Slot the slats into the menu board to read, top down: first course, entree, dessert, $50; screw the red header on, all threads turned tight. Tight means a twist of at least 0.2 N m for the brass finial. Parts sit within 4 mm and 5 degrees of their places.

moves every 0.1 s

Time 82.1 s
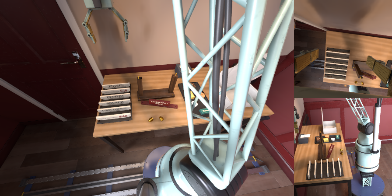C553 R440572412500600500599500511176e502456316

hold
B500498503
B500492511
B500484522
B500475533
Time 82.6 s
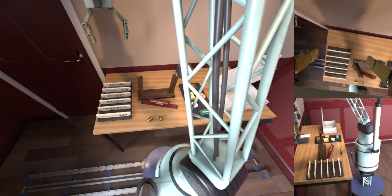C553 R440572412500600500599500511176e502456317

B499467543
B498459553
B496452561
B493446568
B490442574
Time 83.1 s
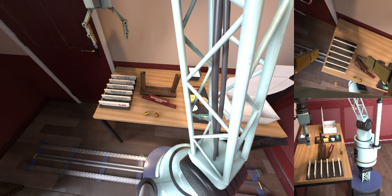C553 R440572412501600500599499511176e501457318

B487439578
B482438581
B478438582
B475440581
B472443578
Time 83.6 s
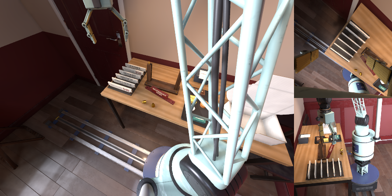C553 R440572412501600500599499511176e501457319

B470448575
B470454570
B471460563
B473467555
B476474546
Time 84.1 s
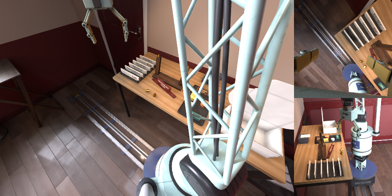C553 R440572412501600500599499511176e502456319

B481481536
B487487525
B493493514
hold
hold
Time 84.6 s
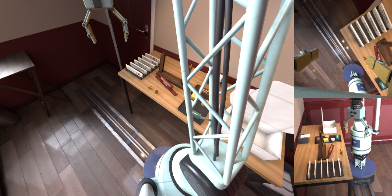C553 R440572412500600501599500511176e502456316

hold
hold
hold
R506504507500498500460
R513509514500496500460
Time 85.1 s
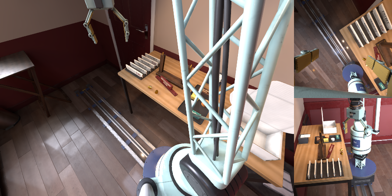C553 R442573414500600500599500513169e502457317

R523515525500494500460
R529519532500493500460
R535523539500491500460
R538525542500490500460
R540525543501489500460
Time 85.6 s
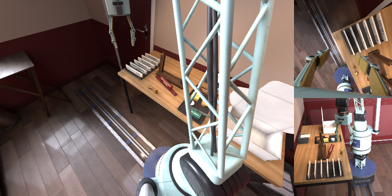C553 R459584432500600498596501529097e506462330

R540526543502489500460
R539526543502490499460
R540525543502490499460
R540526543502489499473
R540525543502489499500
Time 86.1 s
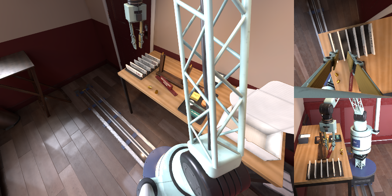C553 R480598454499600498588501547034e513472348

R539526544502489499500
R539527544502489499500
R539527542502490499500
R537529540502490499500
R530539533502489499500
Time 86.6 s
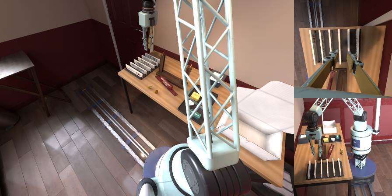C553 R500612476499600498577502563034e521487367

R521549524502489499500
R510552512502491499500
R503548504503492499500
R499539500503495500500
R499531499
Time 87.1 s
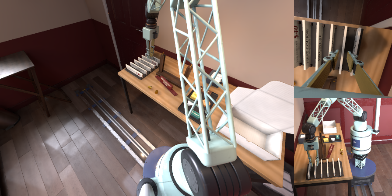C553 R504636481499600499568501574034e523499377

R499526500
R499520499
R499512500
R500504500
hold
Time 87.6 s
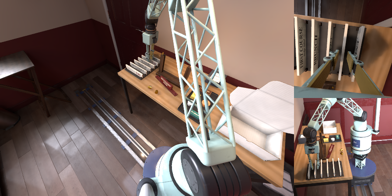C553 R504644481500600500568500573034e522502379

hold
R500500500500500500466
hold
hold
hold
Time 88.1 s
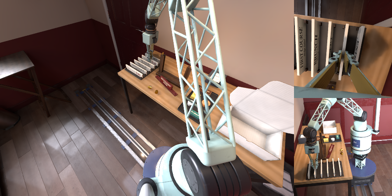C553 R504644481500600500568500574010e522501379

hold
hold
R500495500
R500487500
R500476500
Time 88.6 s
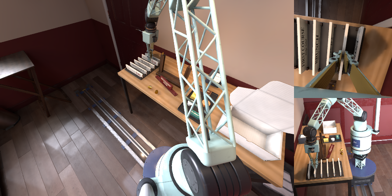C553 R504640481500600500568500574009e522500379

R500466500
R500455500
R500445500
R502439497
R507439490500500500500
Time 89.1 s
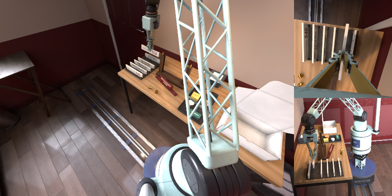C553 R504617480500600501568500573008e524491371

R516448479
R527460465500500501500
R534472456
R538478451499500501500
R538482451
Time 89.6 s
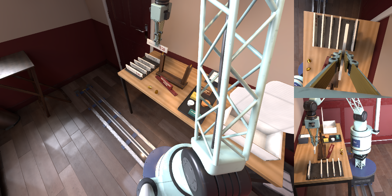C553 R520596459497600504568499574008e533470350

R538484450498500500500
R538484450
R539483450
R538483451498500500500
R538483450
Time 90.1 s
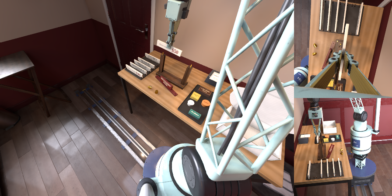C553 R540587433496600505568499574008e543454325

R537487453
R533495458498500499500
R523507471
R510519487
R502526499
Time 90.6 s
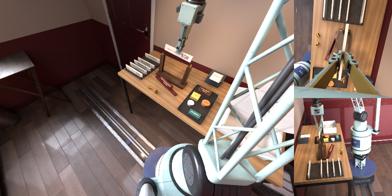C553 R551589417496600504568500574008e549447310

R500525501
R500516500
R500507500
hold
hold
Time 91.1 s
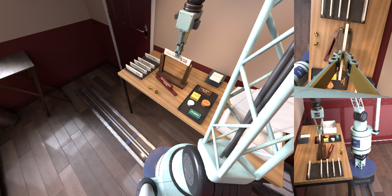C553 R551595418497600503568500574008e549449315

hold
R500502501
R500504501501499501500
R500506500
R501505498
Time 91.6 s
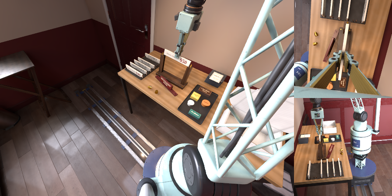C553 R551597418496600504567500574008e549449315

R501504499500500499500
R501504500499500498500
R500505500498500498500
R500508500498500498500
R499513500499500499500
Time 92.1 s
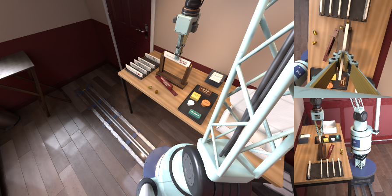C553 R551600418499600501567500574008e548451318

R499519500499500499500
R500529500499500499500
R500537500
R500542500
R500543500
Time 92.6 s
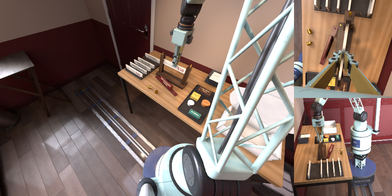C553 R551618418500600500567500574009e548455328

R500544500
R500543500
R500538500
R500530500
R500520500
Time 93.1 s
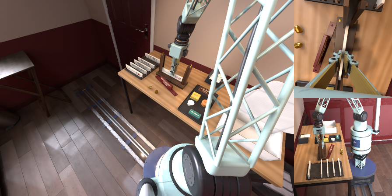C553 R551638418500600500567500574008e548463341

R500511500
R500505500
hold
R500500499
hold
R500500500500500500525
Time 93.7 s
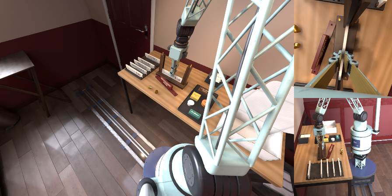C553 R551640418500600500567500574008e549464343

hold
hold
hold
hold
hold
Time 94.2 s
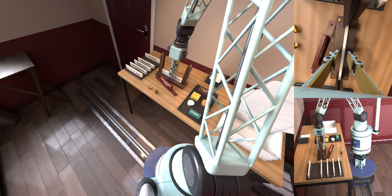C553 R551640418500600500567500574034e549464343

R500498500
R500489500
R500478500
R500467500
R500459500
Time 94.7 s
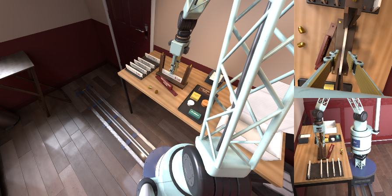C553 R551630418500600501567499574034e548461337

R500447500
R498440502
R490439509
R479446519
R466466531
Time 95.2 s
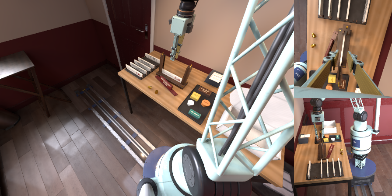C553 R545600423500600501567499574034e546453322

R455486540
R450501545
R449505546
R449507547
R449508547
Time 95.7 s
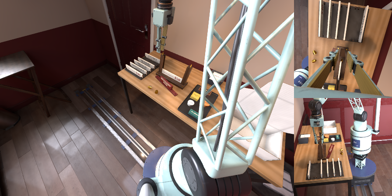C553 R520599446501600499567500574034e535463339

R449507546
R449509546
R451518543
R457531539
R469548528
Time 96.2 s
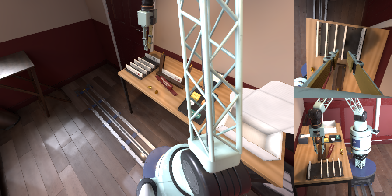C553 R496609468501600498567500574034e521481360

R483560516
R493561506
R497556502
R499545500
R500537500
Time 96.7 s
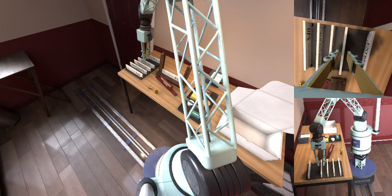C553 R493636471500600499567500574034e517493371

R500529500
R500524500
R500514499
R500504500
hold
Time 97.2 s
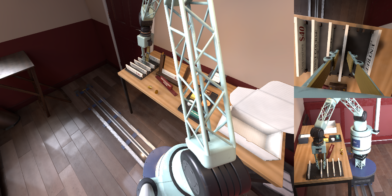C553 R493644471500600500567500574034e516496374

hold
R500500500500500500466
hold
hold
hold
hold
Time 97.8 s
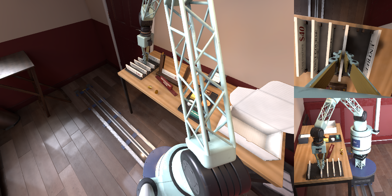C553 R494644471500600500567500574009e516496374

hold
R500499500
R500491500
R500481500
R500469499
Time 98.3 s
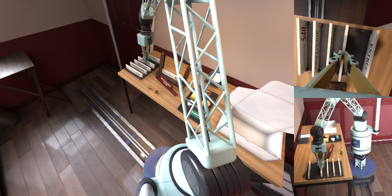C553 R494641471500600500567500574008e517494372

R500461500
R500450500
R500440501
R500436499
R503435497500500501500
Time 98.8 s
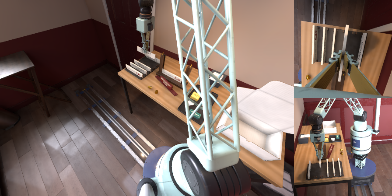C553 R494613471500600501567499574008e519484363

R510438491
R520444483
R531455473
R540467465499500500500
R546479459499500501500
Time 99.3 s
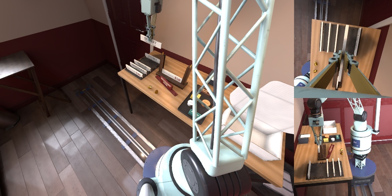C553 R505587460498600503567499574008e528468346

R548485457
R549488457499500500500
R549489457
R549489456
R549489457498500499500
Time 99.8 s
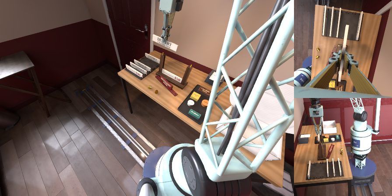C553 R531580437496600504567499574008e541453323

R549490456
R547495459498500499500
R534514470
R519533483499500499500
R507540495
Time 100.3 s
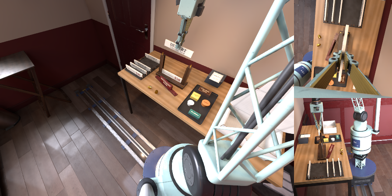C553 R550583419495600504567500574008e548447309

R502532499
R500524500
R500520499
R500512500
hold
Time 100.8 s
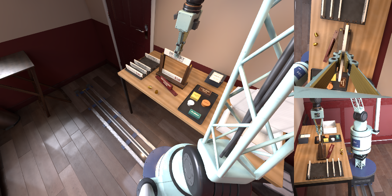C553 R550596419496600503567500574008e549450315

hold
hold
hold
R500502499
R500504499
R501505499
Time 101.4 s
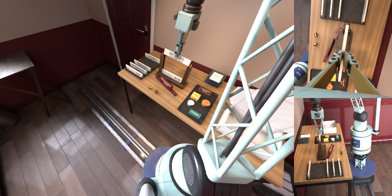C553 R551597419496600504567500574008e549450316

R502505499
R501505499499500499500
R500505499
R500505500498500498500
R500507500498500498500
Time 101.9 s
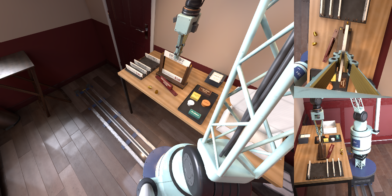C553 R551600418497600502567500574008e548451318

R499512501498500498500
R499519501499500498500
R500528500
R500536500
R500541500
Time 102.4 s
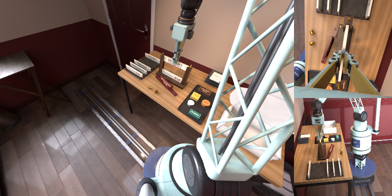C553 R550612419500600499567500574008e547455326

R500541500
R500536500
R501528500
R500519500
R500511500
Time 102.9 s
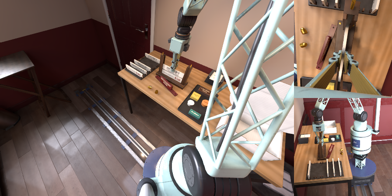C553 R551629419500600500567500574008e548460336

R500505500
R500502500
hold
hold
R500500500500500500525
hold
